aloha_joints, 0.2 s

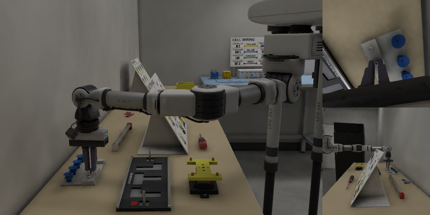R joints -19 89 88 64 92 91 -103, 873 -144 41, 1 0 -100, 85 -53 1, 9. Torso joints 631. Base. Camera 1064 829 436, -40 -89 -21, -91 42 -2
[-0.335, 1.556, 1.540, 1.118, 1.600, 1.587, -1.793, 0.09, 0.631, 0.000, 0.000, 0.000]

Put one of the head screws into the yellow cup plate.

[-0.332, 1.600, 1.515, 1.111, 1.571, 1.629, -1.808, 0.00, 0.631, 0.000, 0.000, 0.000]
